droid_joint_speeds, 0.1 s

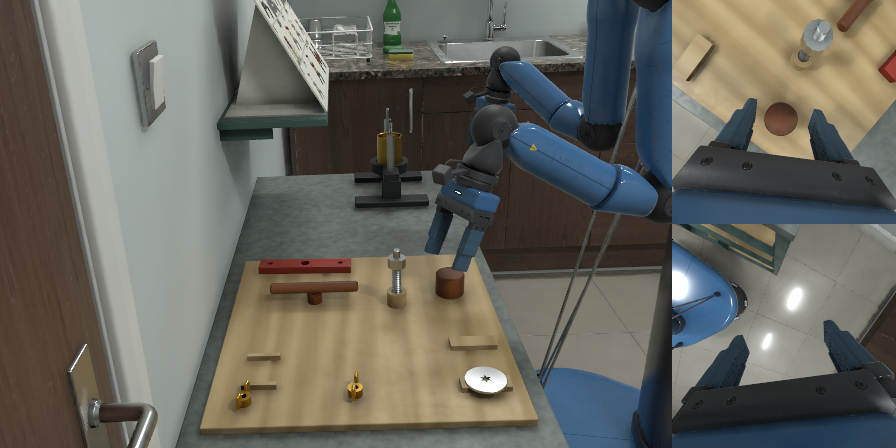R joints 46 -10 126 7 -111 90, 307 -412 851, 15 1 -99, 72 -69 10, 94. L joints 11 -15 135 -11 -99 -155, 376 317 888, 30 25 -92, 64 -77 0, 66. Torso joints 661. Base. Camera 340 1360 1408, 19 -89 -40, -98 -19 -4

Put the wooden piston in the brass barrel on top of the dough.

[0.00, 0.00, 0.00, 0.00, 0.00, 0.00, 0.00, -0.04, -0.13, -0.22, -0.06, 0.39, 0.09, 0.30, 0.000, 0.000, 0.000, 0.00]
